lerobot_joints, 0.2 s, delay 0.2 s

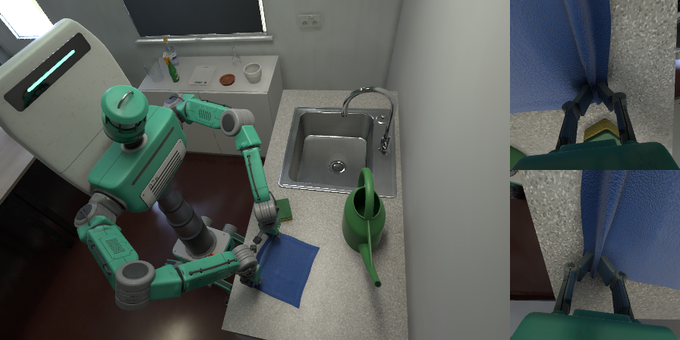R joints 107 26 48 91 -73 -57 -36, 547 -218 13, 0 0 -100, 100 0 0, 6. L joints 106 -10 43 67 -50 -55 -33, 550 -26 14, 1 0 -100, -100 1 -1, 7. Torso joints 388. Base. Camera 887 -500 1217, -36 50 -79, 91 38 -17
{"right_j1.pos": 106.8, "right_j2.pos": 26.4, "right_j3.pos": 48.4, "right_j4.pos": 90.8, "right_j5.pos": -72.9, "right_j6.pos": -57.0, "right_j7.pos": -36.0, "right_grip.pos": 5, "left_j1.pos": 106.1, "left_j2.pos": -10.1, "left_j3.pos": 43.4, "left_j4.pos": 67.0, "left_j5.pos": -49.9, "left_j6.pos": -55.3, "left_j7.pos": -33.1, "left_grip.pos": 6, "t1.pos": 388.1, "forward.pos": 0.0, "left.pos": 0.0, "turn_left.pos": 0.0}

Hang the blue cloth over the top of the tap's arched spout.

{"right_j1.pos": 108.8, "right_j2.pos": 26.7, "right_j3.pos": 48.5, "right_j4.pos": 91.3, "right_j5.pos": -72.5, "right_j6.pos": -57.4, "right_j7.pos": -36.1, "right_grip.pos": 6, "left_j1.pos": 107.8, "left_j2.pos": -9.9, "left_j3.pos": 43.8, "left_j4.pos": 67.0, "left_j5.pos": -49.4, "left_j6.pos": -56.3, "left_j7.pos": -33.9, "left_grip.pos": 5, "t1.pos": 387.9, "forward.pos": 0.0, "left.pos": -0.1, "turn_left.pos": 0.0}
